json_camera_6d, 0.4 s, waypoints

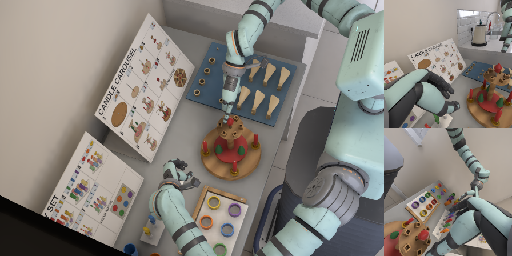R 113 -60 1531, 3 50 87, -37 81 -45, 60, tips 12 -10 103, 13 89 104, 5 36 63. L -16 121 1502, 56 2 83, 59 69 -42, 16, tips 13 -25 105, 18 -54 105, 3 -53 105. Base. Camera 2453, -8 -46 -89
{"right": {"position": [0.113, -0.060, 1.531], "rotation": [0.930, 0.302, -0.209, -0.365, 0.814, -0.452], "gripper": 0.060, "thumb": [0.012, -0.010, 0.103], "index": [0.013, 0.089, 0.104], "middle": [0.005, 0.036, 0.063]}, "left": {"position": [-0.016, 0.121, 1.502], "rotation": [0.586, -0.721, -0.371, 0.590, 0.693, -0.415], "gripper": 0.016, "thumb": [0.013, -0.025, 0.105], "index": [0.018, -0.054, 0.105], "middle": [0.003, -0.053, 0.105]}, "base": [0.000, 0.000, 0.000]}

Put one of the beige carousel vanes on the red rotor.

{"right": {"position": [0.135, -0.055, 1.558], "rotation": [0.969, 0.189, -0.157, -0.242, 0.847, -0.473], "gripper": 0.039, "thumb": [0.012, 0.003, 0.104], "index": [0.013, 0.069, 0.105], "middle": [0.005, 0.036, 0.063]}, "left": {"position": [-0.016, 0.121, 1.502], "rotation": [0.586, -0.721, -0.371, 0.590, 0.693, -0.415], "gripper": 0.017, "thumb": [0.013, -0.025, 0.105], "index": [0.018, -0.053, 0.106], "middle": [0.003, -0.053, 0.105]}, "base": [0.000, 0.000, 0.000]}
